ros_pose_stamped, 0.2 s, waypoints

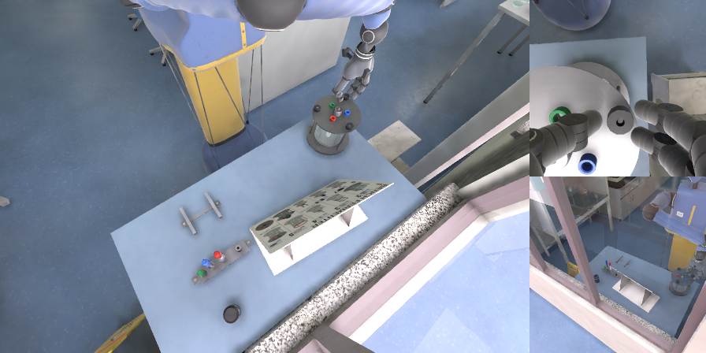R 561 284 196, 0 1 -100, 11 99 1, 30, tips 0 -27 176, 15 26 178, -15 25 178. Base. Camera 962 -373 922, -35 24 -90, 55 83 0
pose: {position: {x: 0.5612, y: 0.2844, z: 0.1959}, orientation: {x: -0.055, y: -0.999, z: -0.003, w: 0.003}}
gripper: {position: 0.0302}
thumb: {thumb_x: 0.0000, thumb_y: -0.0273, thumb_z: 0.1761}
index: {index_x: 0.0152, index_y: 0.0257, index_z: 0.1777}
middle: {middle_x: -0.0152, middle_y: 0.0250, middle_z: 0.1775}
base: {forward: 0.0000, left: 0.0000, turn_left: 0.000}

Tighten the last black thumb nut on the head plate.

pose: {position: {x: 0.5625, y: 0.2838, z: 0.1955}, orientation: {x: 0.163, y: -0.987, z: -0.002, w: 0.004}}
gripper: {position: 0.0301}
thumb: {thumb_x: 0.0000, thumb_y: -0.0276, thumb_z: 0.1760}
index: {index_x: 0.0152, index_y: 0.0258, index_z: 0.1776}
middle: {middle_x: -0.0152, middle_y: 0.0255, middle_z: 0.1785}
